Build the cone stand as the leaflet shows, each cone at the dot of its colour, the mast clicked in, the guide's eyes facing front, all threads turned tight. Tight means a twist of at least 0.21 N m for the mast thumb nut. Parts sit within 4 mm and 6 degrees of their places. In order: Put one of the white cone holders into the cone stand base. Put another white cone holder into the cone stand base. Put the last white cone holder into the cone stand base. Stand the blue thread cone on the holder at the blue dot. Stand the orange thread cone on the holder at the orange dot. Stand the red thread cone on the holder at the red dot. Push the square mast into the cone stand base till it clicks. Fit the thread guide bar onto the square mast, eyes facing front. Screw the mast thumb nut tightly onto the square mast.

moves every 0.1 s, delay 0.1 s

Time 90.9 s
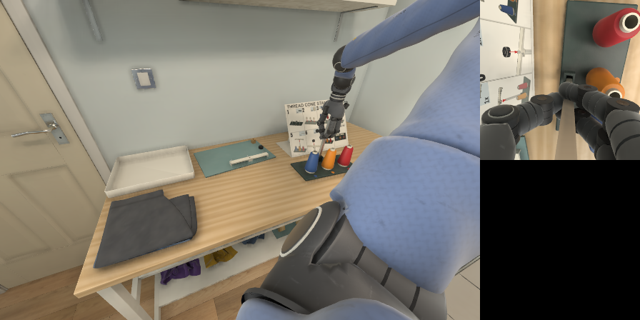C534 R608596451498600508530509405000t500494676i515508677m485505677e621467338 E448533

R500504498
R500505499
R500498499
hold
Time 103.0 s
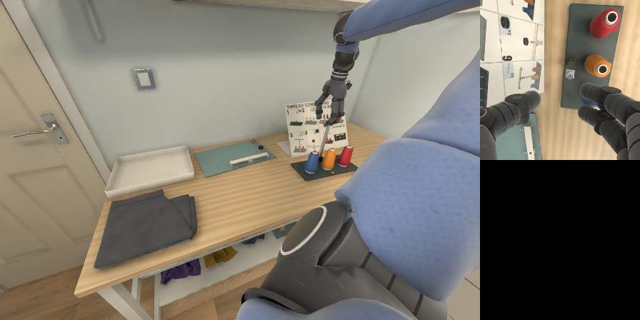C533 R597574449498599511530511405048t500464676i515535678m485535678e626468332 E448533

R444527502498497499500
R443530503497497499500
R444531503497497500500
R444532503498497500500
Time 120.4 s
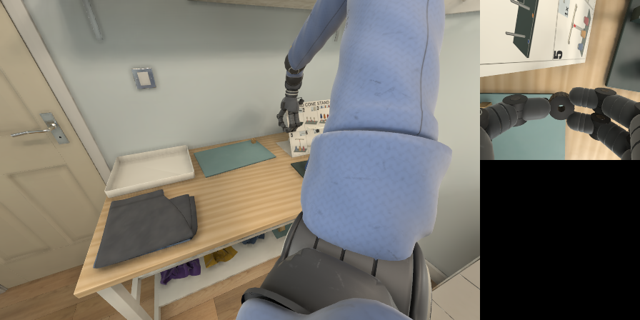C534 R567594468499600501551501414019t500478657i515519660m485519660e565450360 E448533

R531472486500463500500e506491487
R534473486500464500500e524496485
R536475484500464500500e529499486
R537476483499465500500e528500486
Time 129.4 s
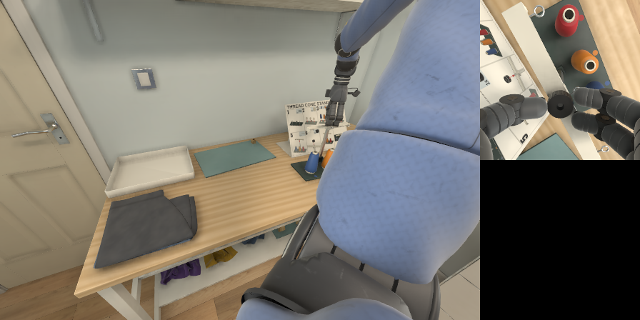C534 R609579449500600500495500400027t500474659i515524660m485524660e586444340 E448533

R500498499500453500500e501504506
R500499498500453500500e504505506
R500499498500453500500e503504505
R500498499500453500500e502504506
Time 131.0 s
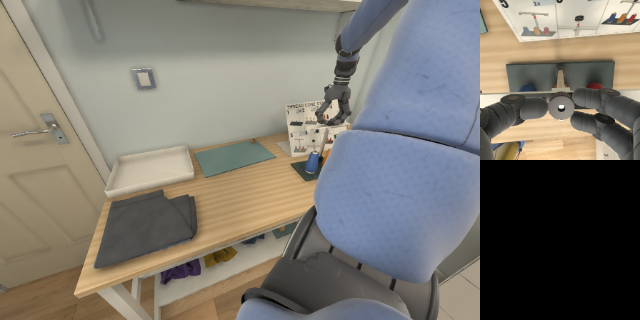C533 R609579449500600500598500519021t500477659i515521660m485521660e585444341 E448533

R500499499500505500500t500498500i500498500m500495500
R500499499501523500500t500499499m500499499
R500499499501541500500t500502498i500498498m500498498
R500499498500551501500t500506497i500497498m500497498
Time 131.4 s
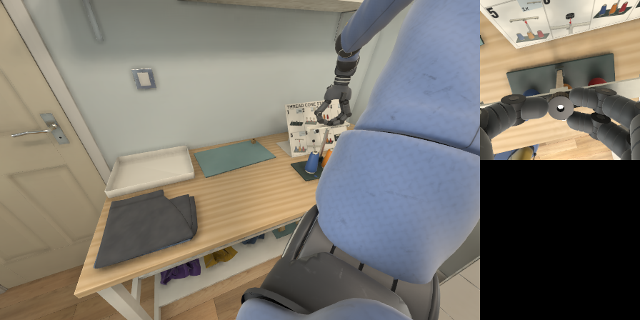C533 R609579449500600501599500486021t500476658i515519660m485519660e591446339 E448533

R500498499500554500500t500507497i500496498m500496498
R500498499500553500500
R500498499500553500500i500495498
R500499499500554500500
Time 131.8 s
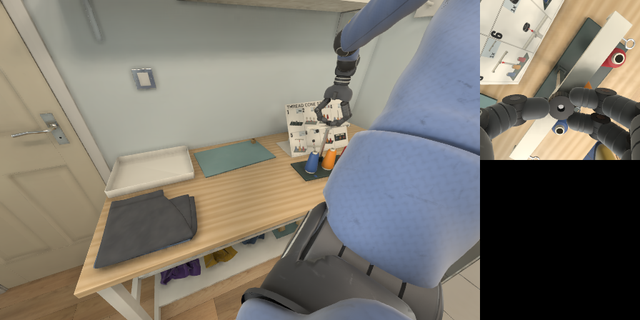C534 R609579449500600501559501419019t500477658i515519660m485519660e603452338 E448533

R500499499500554500500
R500499498500554500500
R500499498500553500500
R500499498500553500500
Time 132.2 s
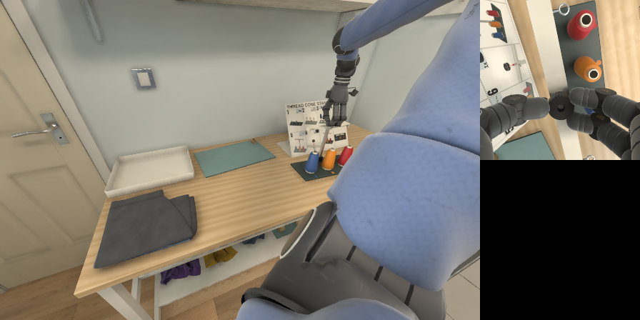C534 R609579449500600501481501402019t500477658i515519660m485518660e614460337 E448533

R500499498500551500500
R499499498500551500500
R499499498500551500500
R499499498500551500500
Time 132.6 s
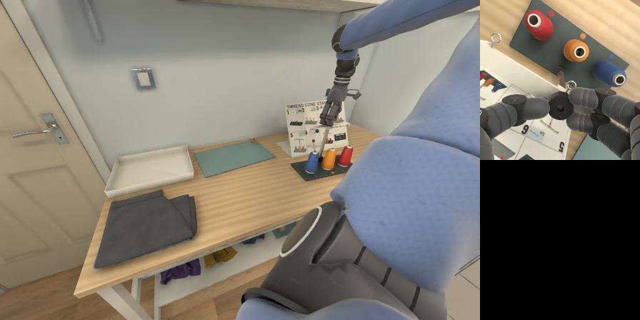C534 R609579449500600501418500443019t500477658i515519660m485518659e623468338 E448533

R499499498500551500500
R499499498500551500500
R499499498500551500500
R499499498500550500500
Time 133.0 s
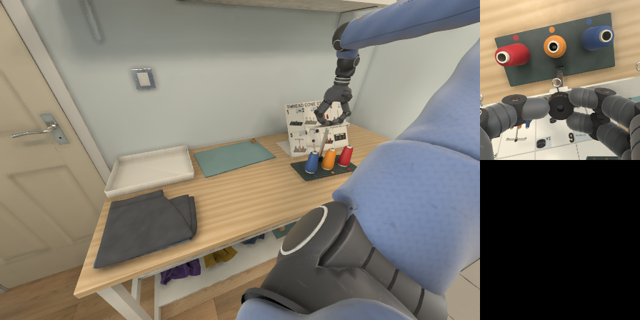C534 R609579449500600501401500516019t500477658i515519660m485518660e630477339 E448533

R499499498500550500500
R498499498500548499500
R498499498499545499500e502510509
R498499499500544500500e495499507
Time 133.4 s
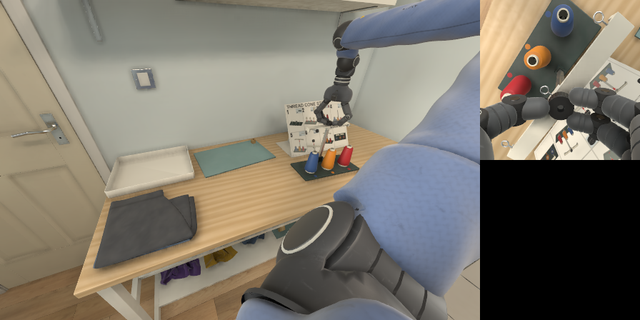C534 R609579449500600500437500577019t500477658i515519660m485519660e633483340 E448533

R498499499500543500500
R498499498500543500500e502509507
R498499499500543500500e497501506
R498499499500543500500e496499506
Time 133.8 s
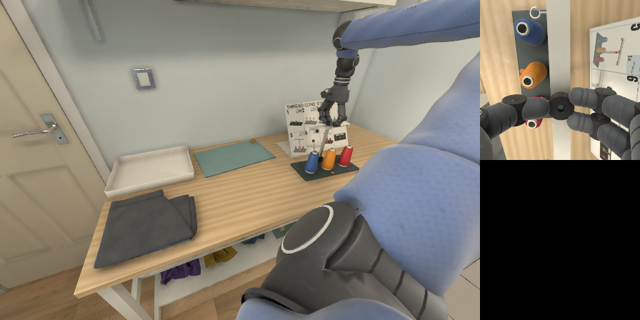C534 R609580449500600500497500600019t500477658i515519660m485519660e633483341 E448533

R498499499500543500500
R499499499500543500500e499504506
R499499499500542500500e495499505
R498499499500535500500
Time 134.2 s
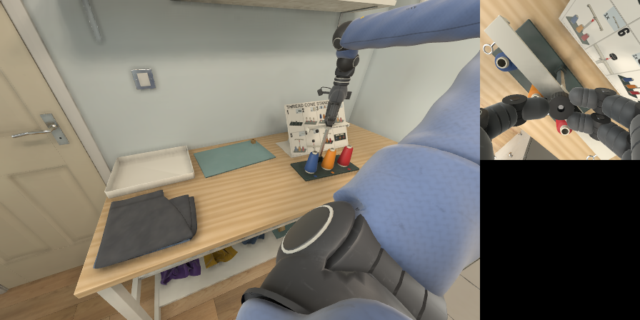C533 R609579449500600500558500582019t500477658i515519660m485519660e633483341 E448533

R498499499500518500500
hold
hold
R499499499t500504498i500495498m500496499e494496505
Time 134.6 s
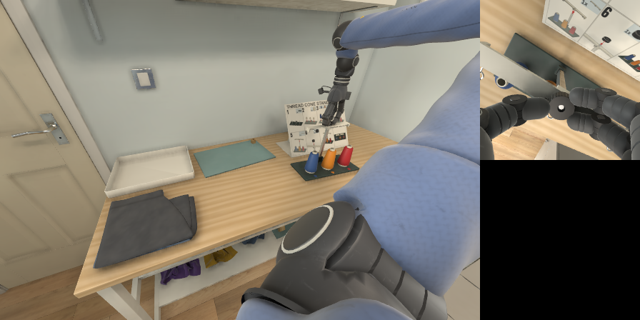C533 R609579449500600500570500571019t500477658i515519660m485519660e634484341 E448533

R499499499500498500500t500502499i500498499m500498499e492492504
R499499499t500499500i500501500m500501500e491492504
R499499499500495500500t500498500i500502500m500502500e492493503
R500499499500478500500t500496500i500503500m500504500e490490503
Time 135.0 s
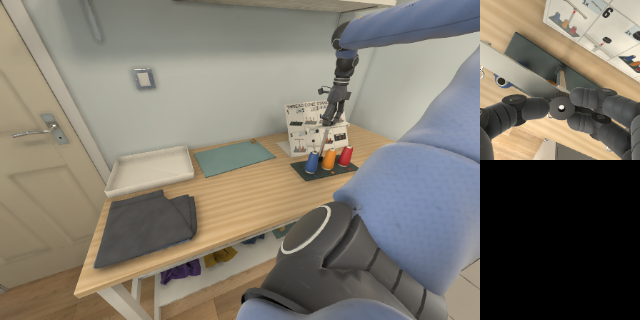C533 R609579449500600500568500574021t500476658i515521660m485520660e631479340 E448533

R500498500500460500500i500503500m500503500
R500498499500451500500t500499500
R500498498500449501500i500502500m500502500e485485501
R501498498500452501500
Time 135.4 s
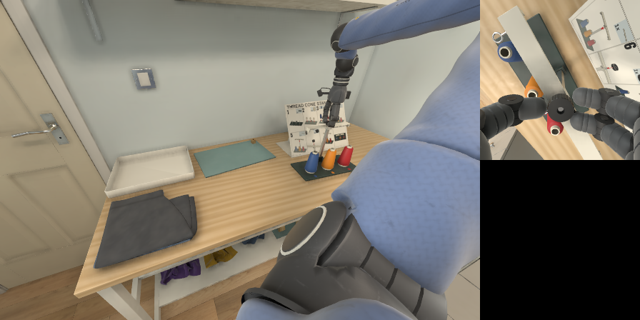C534 R609580449500600500508500600027t500474658i515523660m485523660e625472339 E448533

R500498498500456500500e492494503
R500498499501457500500
R500499499500454500500
R501498499500450500500
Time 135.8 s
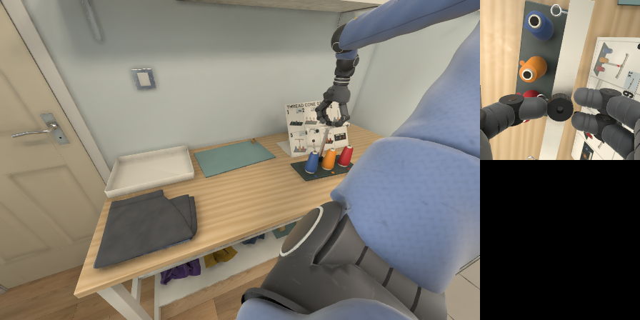C533 R609580449500600500443500582028t500474658i515524660m485524660e620467339 E448533

R500497499500448500500e480484503
R500497499500447500500
R500498499500447500500e478484504
R500499499500446501500
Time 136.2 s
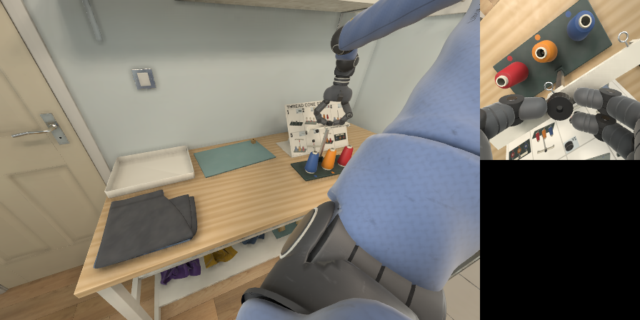C533 R609580449501600500402501517028t500474658i515524660m485524660e611458338 E448533

R501498499500446501500
R501498499501447500500e476487504
R500498498501446500500
R500497498501446500500
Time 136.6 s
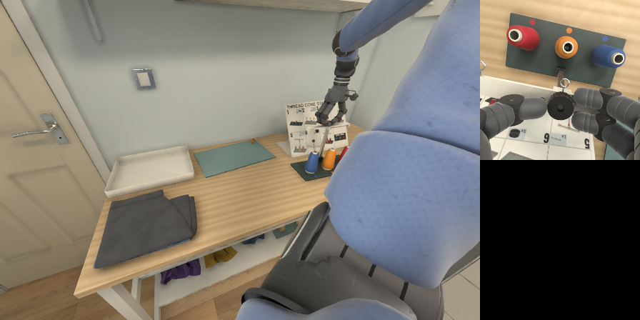C534 R609580449500600500420500440028t500474658i515524660m485524660e600451339 E448533

R500497499501447501500
R500499498500447501500
R501499498500449500500e473492511
R500498499501452500500
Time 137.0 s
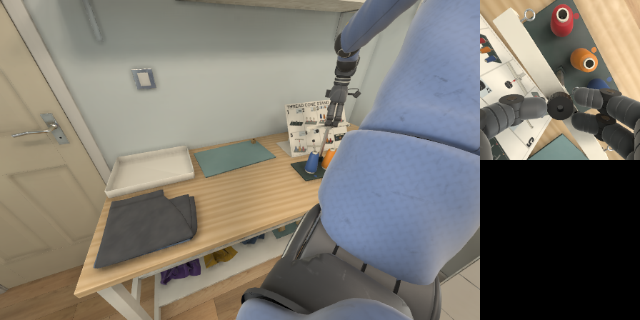C534 R609580449500600500486500401028t500474658i515524660m485524660e588446341 E448533

R500497498501453500500e490499507
R500497498501453500500e501504505
R501498498500454500500e504505505
R500499499500454500500e503505506
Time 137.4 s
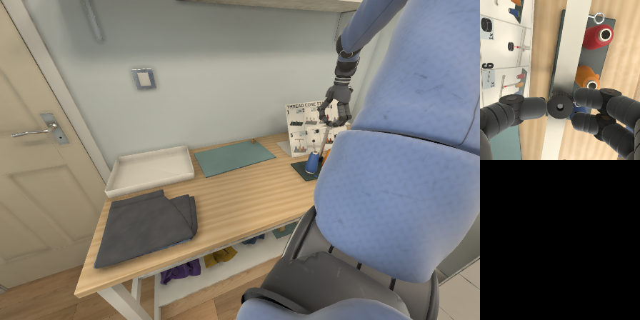C533 R609579449500600500554500416028t500474658i515524660m485524660e585444341 E448533

R499499499500453500500e503505506
R500498498500454500500e503505506
R500498498500453500500e502504506
R500498498500453500500e502504506
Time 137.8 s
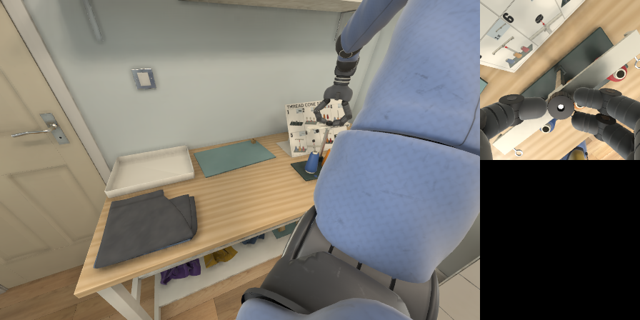C534 R609580449500600500596500471028t500474658i515524660m485524660e585444341 E448533

R500499499500454500500e502505506
R500498499500466500500e503505506
R500498498500484500500
hold
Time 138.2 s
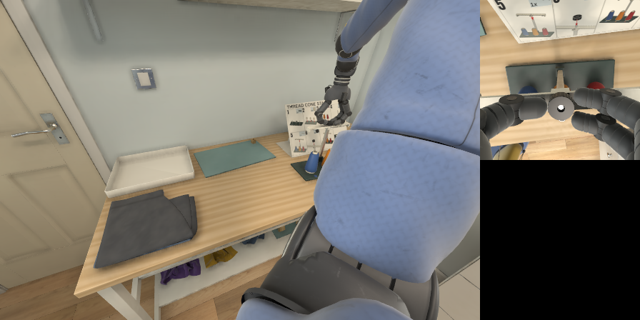C534 R609580449500600500598500519028t500474658i515524660m485524660e585444341 E448533

hold
Rt500501500i500499500m500499500
Rt500506500i500495500m500495500
R501499499500501500500
Rt500501500i500495500m500495500
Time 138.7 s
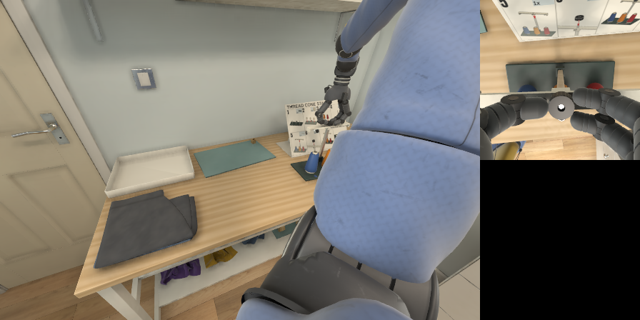C533 R609580449500600500598500519021t500477659i515521660m485521660e585444341 E448533

R501498499500505500500t500498500i500495500m500495500
R501499499500523500500t500499500i500499500m500499500
R500499499500542500500t500503498i500498498m500499499
R500499499501551500500t500506497i500498498m500498498
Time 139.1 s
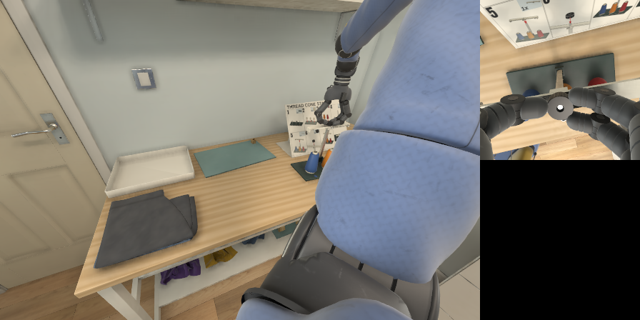C534 R609580449500600500599500486021t500476659i515519660m485519660e590446340 E448533

R500498498501553500500t500507497i500497498m500497498
R499498498500553500500
R499498499500554500500t500507498i500496499m500495499
R500498499500554500500m500495498
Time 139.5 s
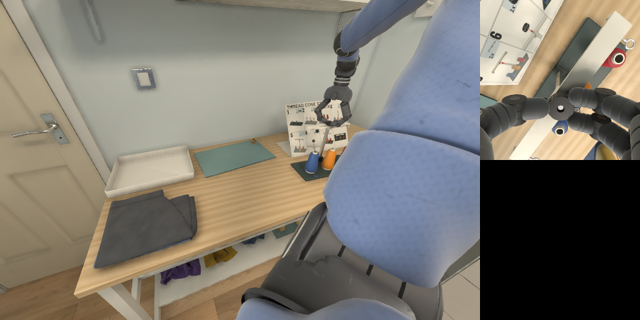C534 R609580449500600501558501419019t500477658i515519660m485519660e602452338 E448533

R500498498500554500500
R500499498500553500500t500506497i500495498
R499499499500553500500
R499499498500554500500
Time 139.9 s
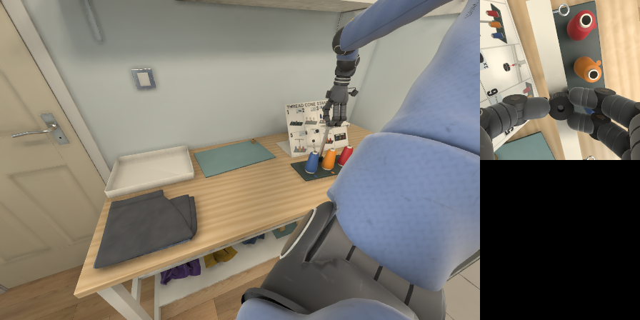C534 R609580449500600501471501404019t500477659i515519660m485519660e613460338 E448533

R499499498500554500500
R499499498500552500500
R499499499500551500500
R499499499500551500500
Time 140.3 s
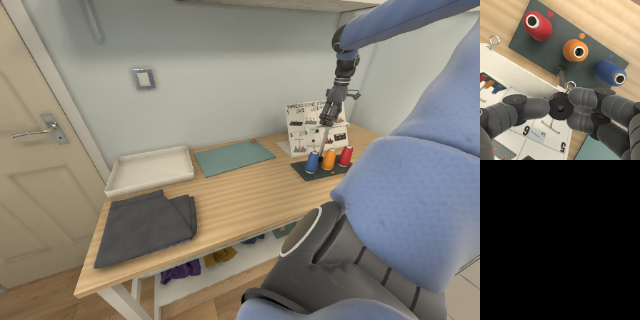C534 R609580449500600501417500444019t500477659i515518660m485519660e623468338 E448533

R499499499500552500500
R499499499500552500500
R499499499500551500500
R499499499500550499500
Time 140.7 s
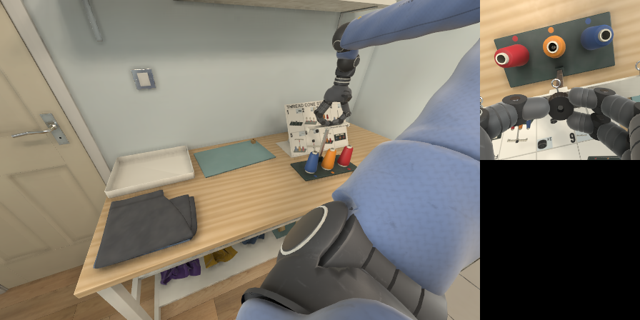C534 R609580449499600501402499519019t500477659i515518660m485519660e630477339 E448533

R499499499499549499500
R498499499500547500500
R499499499500545500500
R499499498500543500500e497501506
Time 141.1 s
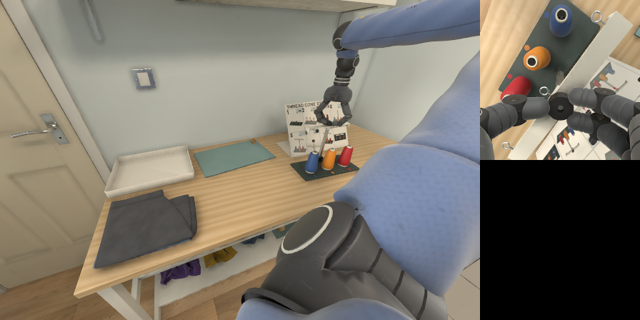C533 R609580449500600501439499579019t500477659i515518660m485519660e634484341 E448533

R499499499500543500500e494497505
R498499499500543499500
R499499499500543500500e496500506
R499499499500543500500
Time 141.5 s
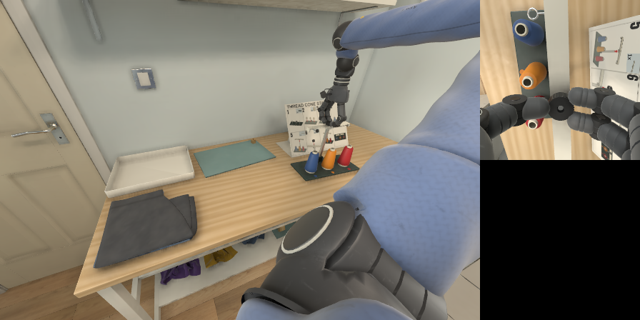C534 R609580449500600500498500600019t500477659i515518660m485519660e633483341 E448533

R499499499500543500500
R499499499500543500500e502508507
R499499499500543500500e495497505
R499499499500533500500
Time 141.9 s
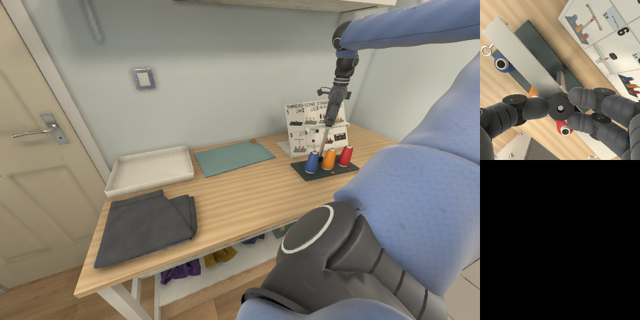C534 R609580449500600500559500580019t500477659i515518660m485519660e633483341 E448533

R499499499500516500500
hold
hold
R499499499500499500500t500505498i500497499m500496498e495496503
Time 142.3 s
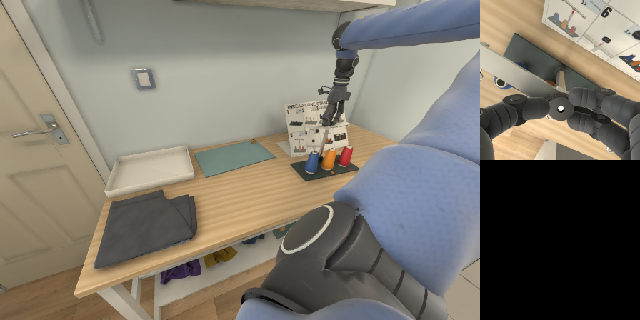C533 R609580449500600500570500571019t500477658i515519660m485519660e634484341 E448533

Rt500502499i500499499m500498499e492492503
R500499498500498500500t500499500i500501500m500501500e492492503
R500499499500495500500t500498500i500502500m500502500e492493503
R500499499500479500500t500496500i500503500m500504500e490490503
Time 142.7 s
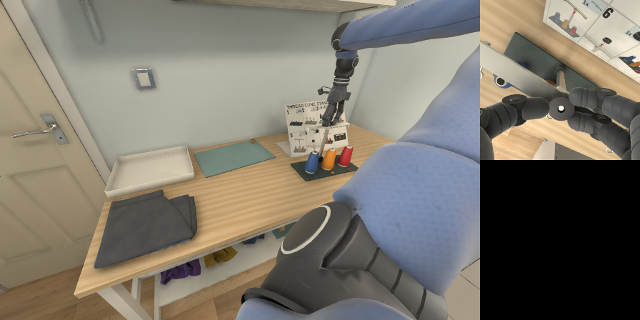C533 R609580449500600500567500574021t500476659i515520660m485520660e631479340 E448533

R500498499500461501500i500503500
R500497498500451501500i500503500m500503500
R500498498500449500500t500501500i500503500e484485501
R501498499500452500500t500501500i500502500
